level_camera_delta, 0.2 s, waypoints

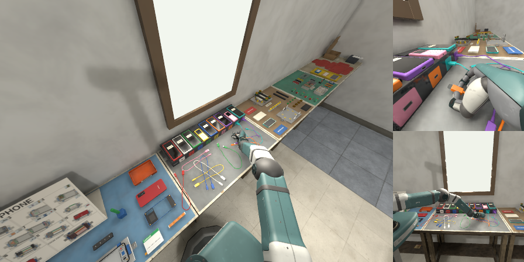R 305 829 660, -42 70 58, 80 -2 60, 3, tips 19 34 105, 19 58 106, 7 45 63. Base. Head 52 50. Camera 826, 0 76 64, 100 0 0

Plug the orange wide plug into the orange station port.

R499508498498501501497t502522487i504480487m500500500 B500500500
